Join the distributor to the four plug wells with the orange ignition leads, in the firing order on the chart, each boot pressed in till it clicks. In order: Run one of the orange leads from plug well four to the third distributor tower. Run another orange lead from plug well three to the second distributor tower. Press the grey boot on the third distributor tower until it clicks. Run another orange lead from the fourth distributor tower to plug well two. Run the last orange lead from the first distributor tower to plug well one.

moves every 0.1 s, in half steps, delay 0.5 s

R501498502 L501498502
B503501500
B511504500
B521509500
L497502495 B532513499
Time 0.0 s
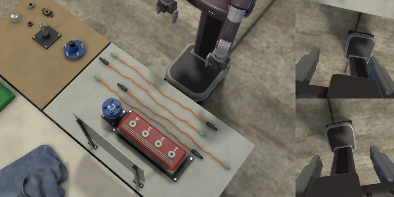C566 R523878540500600501422499563094e540770583 L585889462500600501422500563094e604780506

B541516499
B550520499
B556522499
B559524499
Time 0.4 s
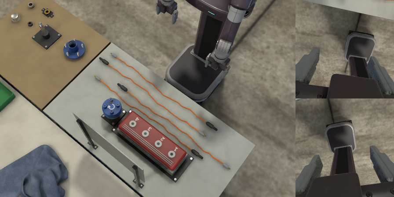C566 R522878538500600501422499563094e539770581 L585888460500600500422500563094e604780504

B561524499
B562524499
B560524499
B555522499
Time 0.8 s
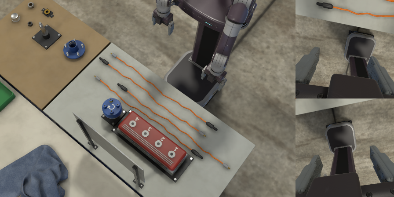C566 R516878518500600501422499563094e534770564 L578889440500600501423500563094e598781486

B549520499
B543517499
B533513499
B522509500
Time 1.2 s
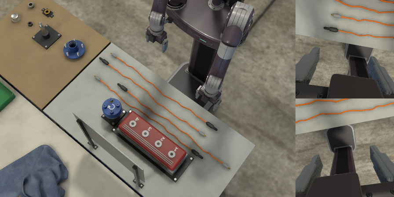C566 R507878491500600501423499563094e526770538 L569889413500600501423500563094e590780460

R500498510 B512505500
hold
hold
hold
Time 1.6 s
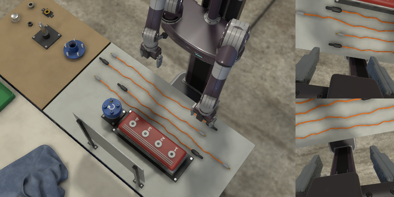C566 R501878470500600501423499563094e519770516 L562889392500600501423500564094e583780438

hold
hold
hold
hold
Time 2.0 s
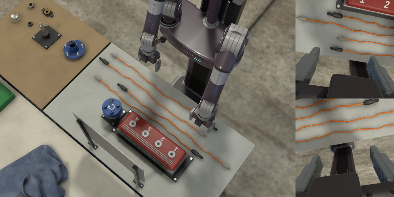C566 R499878466500600501423499563094e517769510 L561889388500600501423500564094e581780432

hold
hold
R498502504500498500460 L503500501499502498460
R486514505507488500460 L513510491500512493460
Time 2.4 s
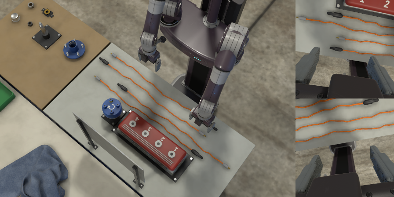C566 R499879466500600501423499563094e517770509 L561889388500600501423500564094e580781431

R474530508516476501462 L528522481501524484460
R461544510521466502500 L543532470502534479487
R451552514524462503500 L550540463502540474500
R446560518525458505500 L556546459501542473500
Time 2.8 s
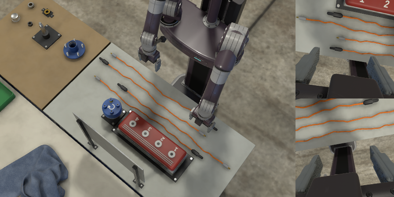C566 R499878466500600501423499563094e517770509 L561889388500600501423500564094e580780431

R444564517525458505500 L561548458501542473500
R444566517525458505500 L564548458501542473500
R444566517525458505500 L562548457501542473500
R444568517525456505500 L560550456500542471500
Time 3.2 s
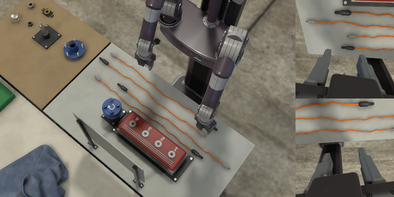C566 R493886468498599513412492547052e513773502 L568895383512599501437507578052e579784427

R447572515525456505500 L558552457500542471500
R451574514526456506500 L553556461501544473500
R455574512526458506500 L550560460499544474500
R459576511525456505500 L547564463498544472500
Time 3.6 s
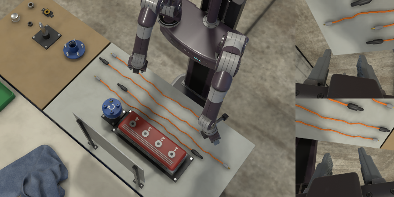C566 R481900471490595530402485516052e504784488 L580905373530595497466514593052e578794417

R462578509525456505500 L543566468500542471500
R469580507525456505500 L537570472501542473500
R473582507524456503500 L531574474499544474500
R479580505524456503500 L524574479499544474500
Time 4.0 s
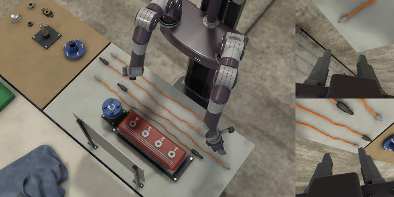C566 R469915474477587543403484482052e497800476 L592917364545588486500516599052e578806409

R483572504522458504500 L517568483499544474500
R487558502521462505500 L512554489498540477500
R491542501517468503500 L508538494499532481500
R496522501508480502500 L503520498499518488500
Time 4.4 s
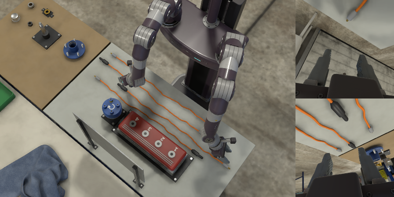C566 R462932475461578549414489450052e495819467 L601933357555579472532511594052e578822403

hold
hold
R499498503
hold
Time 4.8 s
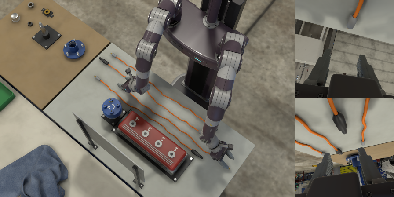C566 R458947475446568549432499427052e497838462 L605946353557569456560502580052e578839401

hold
L501496504
R499498506 L502496506
hold
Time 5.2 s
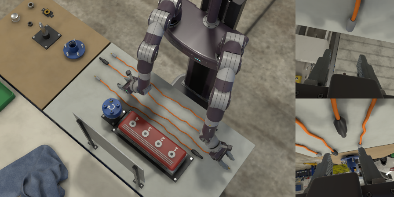C566 R458948475443567547436500423052e498842462 L605948353557567453564500577052e578843402

hold
L501496502
hold
R501512502501500502481 L499512503500500500476
R502536499 L501538504
R501552497 L501556504
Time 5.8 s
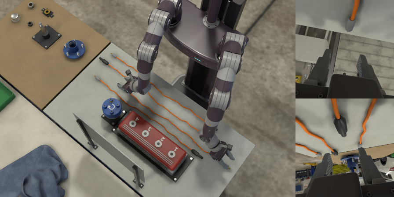C566 R458948475443567547436500423052e498842462 L605948353557567453564500577052e578843402

R501556497 L499558503
R501548502 L499550503
R501536502 L499536503
R501522502 L499522503
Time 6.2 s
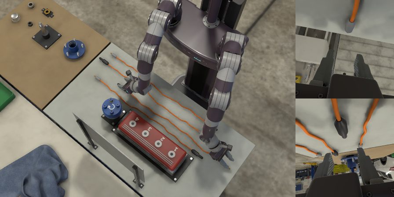C566 R458950475443567548436500423034e498843462 L605950353557567453564500577028e578844402

R499512503 L499510503
L499504503
R499502503
hold
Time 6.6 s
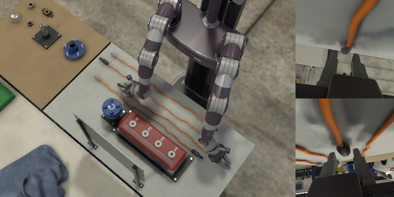C566 R458961475443566548436500423033e499855462 L606962353558567453563499577028e578856402

hold
R501500502500500500467 L499496503500502500472
hold
R499500503
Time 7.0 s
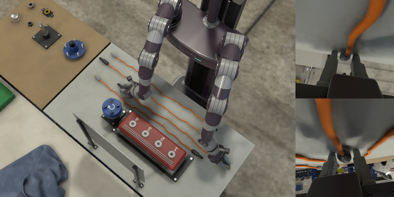C566 R458964475443567548436500423033e499858463 L606965353558567453564500577028e578860402

hold
L499498503
hold
hold
hold
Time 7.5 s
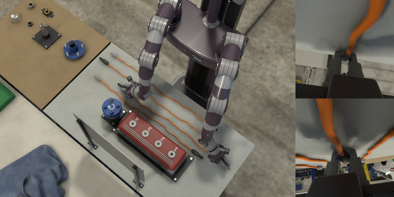C566 R458964475442566548436500423019e499859462 L605965353557567453564500577015e578860403

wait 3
R503480501488506504500 L496482505499496506500
R507460495475514510500 L492464510499490513500
R508440490467520516500 L490448514500488517500
R511430488463524516500 L491442516498486518500
R515426483460524516500 L488440518499484520500
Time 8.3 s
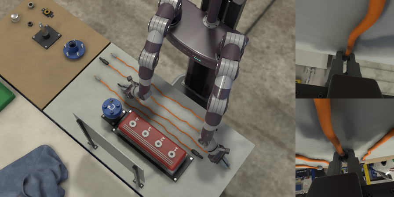C566 R458964475442566548436500423015e499858462 L606965353557567452564500577011e578860403

R516428477459524514500 L485442520499484520500
R517430471455522512500 L482446523499486520500
R521436466454520510500 L477448526499486520500
R525442459454520507500 L474450530499484520500
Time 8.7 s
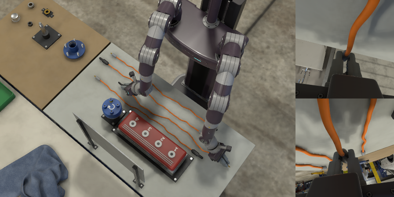C566 R460955473441570541429480432015e499849462 L604957355553572455559506580011e578851402

R527446452453518503500 L472452534499484520500
R531454447451516500500 L470456533498486521500
R533460443450516498500 L466460536498486521500
R534466440451516495500e523466516 L465462537499484520500e497472514
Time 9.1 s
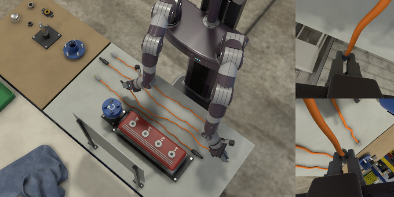C566 R463940467440575526423454455015e503831465 L600946359547578459549515586011e579835403

R536472436451514493500 L464464539500484522500
R537478433453514489500 L461466539500486522500
R535480432454514486500 L461468542499486520500
R532480430453514484500 L461470542499486520500
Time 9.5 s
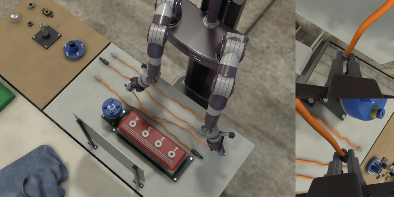C566 R470930456440580507420442484015e509818470 L594936365539584462536524590011e578822408

R529482429453516481500 L458472541499486523500
R524486425455516477500 L458474541499486523500
R515490424457516476500 L459474543499486520500
R500498427459516475500 L459474543499486520500
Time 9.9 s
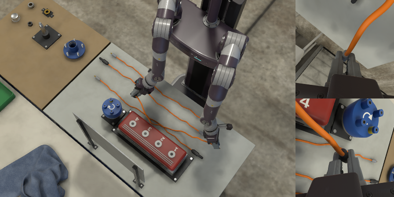C566 R478924442444582485417446514015e515812473 L586929372530589465522529593011e577812414

R488504438460516474500 L459476543500486522500
R481506455464516476500 L465482534501488519500
R482504471469514480500e485540527 L477486526500490514500
R491502487480508489500 L489492515500494510500e501492509
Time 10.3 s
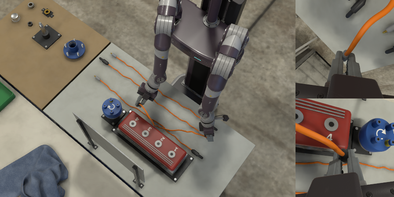C566 R483922426452580464414467539015e517813478 L577923381520592466508533594011e576805421

R496500498492502496500
hold
hold
hold
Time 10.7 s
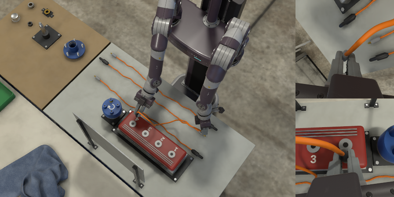C566 R481923414461576449417494555015e514821482 L570919388511594467494534594011e575800429

hold
hold
L499498503
hold
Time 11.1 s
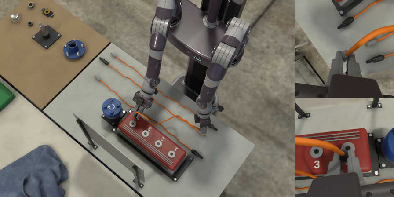C566 R480923412463575445418500557015e513824484 L569919389508594467492534594011e576799430

R501498502
hold
hold
hold
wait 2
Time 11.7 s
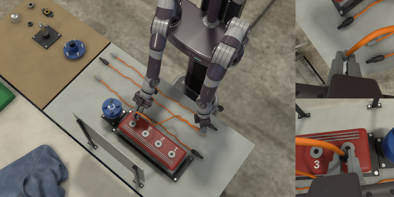C566 R480923412462575445418500557015e513824484 L569919389509594467492534594011e576799430

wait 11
R491500494
R481504484497500499500
R476506480
R477506482497500499500
R486508487
R494508495
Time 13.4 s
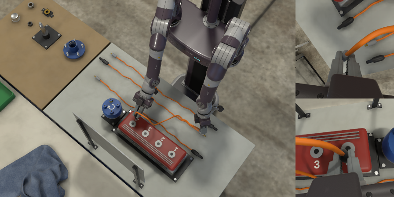C566 R480923412462575445418500557015e513824484 L569919389509594467492534594011e576799430

R498510501
R501514504
R501512502
R501510502
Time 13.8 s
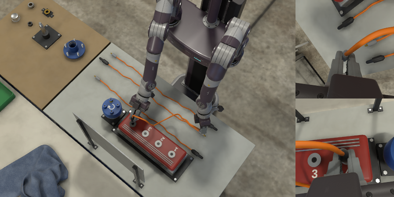C566 R476925408463574444418501557016e511828482 L569919389509594467492534594011e576799430

R499506503
hold
R501498504
hold
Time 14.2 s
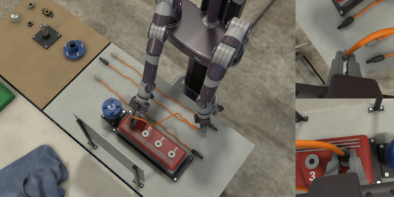C566 R475928407463574444418501557020e510831481 L569919389509594467492534594011e576799430

hold
R501506504
R501516504
R501524504
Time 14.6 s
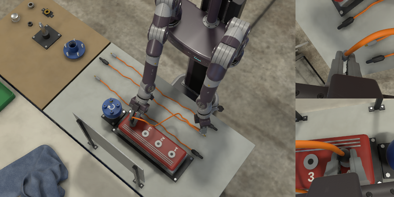C566 R475930407463574444418501557021e510832481 L569919389509594467492534594011e576799430

R501528504
R501530504
R501536504
R501532504
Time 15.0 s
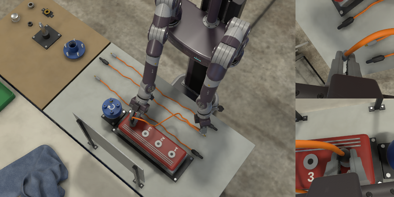C566 R475930407463574444418502557021e510833481 L569919389509594467492534594011e576799430

R501524504
hold
R501520504
R501514504
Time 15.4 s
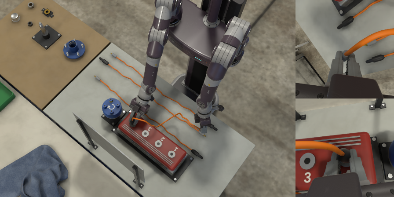C566 R475934407462573443418501557022e510837481 L569918389508594467492534594011e576799430

R501504504
R501500504
R501496504
R501494504
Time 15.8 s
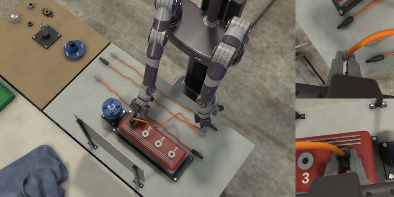C566 R475935407462573443418501557022e510839481 L569918389508594467492534594011e576799430

hold
hold
R501494504500500500515
hold
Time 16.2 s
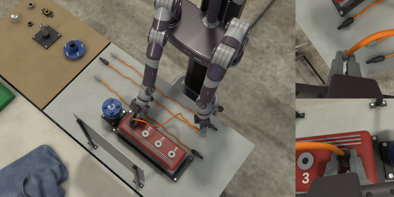C566 R475935407463574444418501557022e510838481 L569919388509594467492534594011e576799430

hold
hold
hold
hold
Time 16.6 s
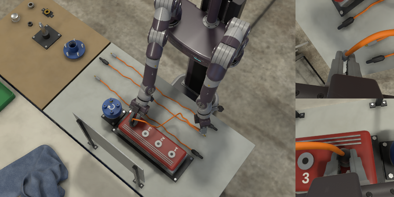C566 R475935407463574444418501557024e510838481 L569919388509594467492534594011e576799430

hold
hold
hold
hold
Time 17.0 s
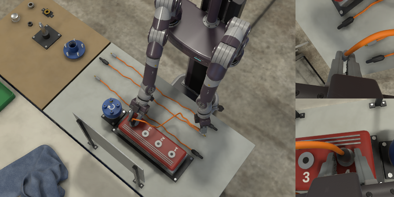C566 R475935407463574444418501557037e510837481 L569919389509594467492534594011e576799430

hold
hold
R510478518
R522458536502498499500
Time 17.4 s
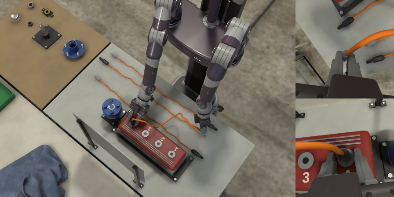C566 R475935407463574444418501557037e510837481 L569919389509594467492534594011e576799430

R535448554509492503500
R545450569523484508516
R554464585532478512500
R555480598536474514500 L495498503501498502500
R529498609539474514500 L469498514500496507500
R498510616542474515500 L436498530500492514500
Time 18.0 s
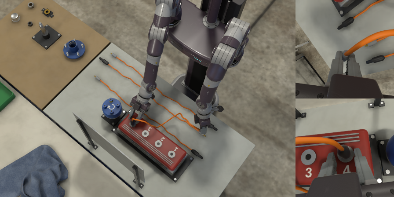C566 R477931410463574444417501556037e512833484 L569919388509594467492533594011e576799430

R466514616544474514500 L403496546500490522500
R446516612542474512500 L384496554501488526500
R433518607542474512500 L375496558501488526500
R429518601542474512500 L375496558501488526500
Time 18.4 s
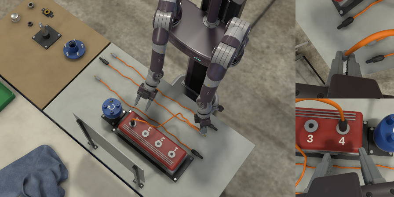C566 R488923427465581454410485542053e517816488 L569919389508594467491533594011e575799430

R427516599542474512500 L373496556500488529500
R427516599544474511500e431504482 L373496556500488529500e487512531
R426516597544476511500e458502485 L374494558502488528500e460520540
R428518596544476511500 L374494558501488526500
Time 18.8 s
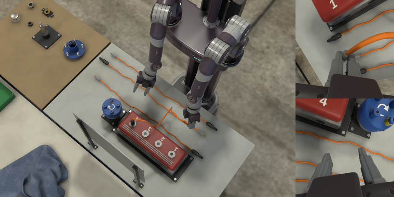C566 R483925450464589472407467516053e512809490 L550918397499594467480532593011e569799437

R426524597545476508500 L375496558501486526500
R427526594545476508500e420536490 L373494556500488529500
R428530593545478508500e418546494 L372496554500488529500
R431534589545478505500 L373496552502488528500
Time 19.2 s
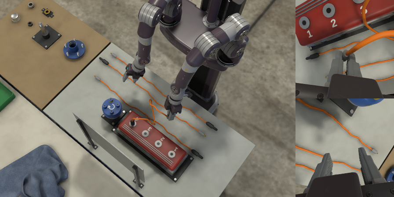C566 R467929471460592492410460486053e499808488 L523918408485593466466527590011e560803447

R433540590545478505500 L372496547502488528500
R435542586545480505500 L372498537499488527500
R441544580544480504500 L380504520499488527500
R447542571543480502500 L392508502499488527500
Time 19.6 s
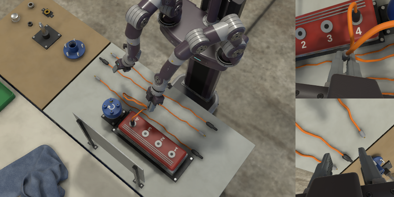C566 R452934491455588513417464458053e484814489 L496918420472589464453520586011e551809455

R460534554538482503500 L421508484499490527500
R472524541534484503500 L450508474499492523500
R488510521 L478504479
R497500507507496503500
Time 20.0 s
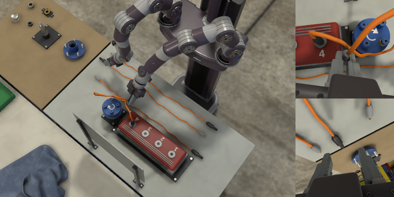C566 R437942509449580532426479436053e470827492 L469918429460583461442510581011e541820461

hold
hold
hold
hold
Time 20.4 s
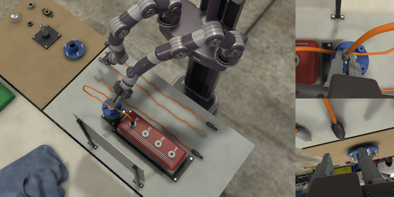C566 R427951521444569546436499423053e464841496 L451921427450575457435500576013e535834462

R503498498 L505500497
L507498495
L505498497
hold
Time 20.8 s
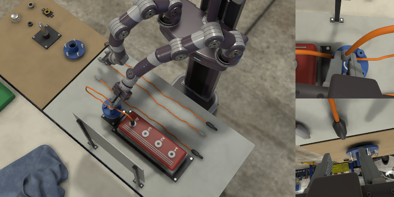C566 R426951522442567547437500422053e464843496 L450921426449574457435499576015e535836461

hold
hold
L498502494
L494506487
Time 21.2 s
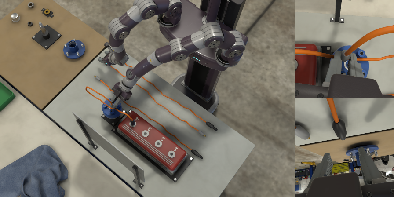C566 R426951522442567547437500422053e464843496 L450921425449574457435499576016e535836461

L493512486
L494514487498498501500
L497512492
L501510497
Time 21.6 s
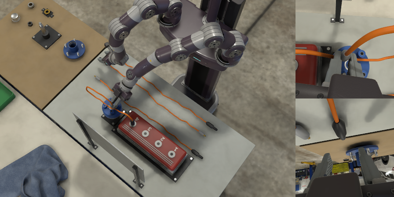C566 R426951522442567547437500422053e464843496 L450921425449574457435499576016e535836461

L503508501
L506510501
L503510501
L503508501
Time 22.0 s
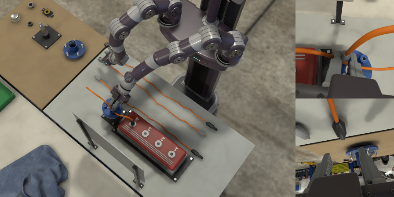C566 R426951522442567547437500422053e464843496 L448924422449574456434500575016e533839459

R502498499 L502506499
hold
hold
hold
